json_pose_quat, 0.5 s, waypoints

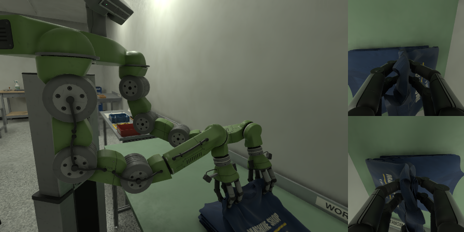R 530 12 985, 29 -14 -95, -58 76 -29, 2, tips 17 0 146, 18 18 144, -18 19 144, -18 0 145. L 677 132 980, 29 -26 -92, 57 -73 39, 2, tips 20 6 146, 18 -12 149, -18 -17 143, -18 2 145. Base. Camera 420 -601 1435, -18 96 -22, 98 19 3
{"right": {"position": [0.530, 0.012, 0.985], "rotation": [0.115, -0.326, 0.931, -0.114], "gripper": 0.002, "thumb": [0.017, 0.000, 0.146], "index": [0.018, 0.018, 0.144], "middle": [-0.018, 0.019, 0.144], "ring": [-0.018, 0.000, 0.145]}, "left": {"position": [0.677, 0.132, 0.980], "rotation": [0.176, 0.924, 0.326, 0.097], "gripper": 0.002, "thumb": [0.020, 0.006, 0.146], "index": [0.018, -0.012, 0.149], "middle": [-0.018, -0.017, 0.143], "ring": [-0.018, 0.002, 0.145]}, "base": [0.000, 0.000, 0.000]}

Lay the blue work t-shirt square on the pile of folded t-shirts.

{"right": {"position": [0.504, 0.043, 0.941], "rotation": [0.108, -0.329, 0.934, -0.087], "gripper": 0.000, "thumb": [0.019, 0.033, 0.121], "index": [0.018, -0.021, 0.119], "middle": [-0.018, -0.022, 0.118], "ring": [-0.018, 0.041, 0.107]}, "left": {"position": [0.652, 0.162, 0.939], "rotation": [0.159, 0.927, 0.331, 0.081], "gripper": 0.001, "thumb": [0.018, -0.028, 0.121], "index": [0.018, 0.041, 0.105], "middle": [-0.018, 0.018, 0.122], "ring": [-0.018, -0.040, 0.108]}}
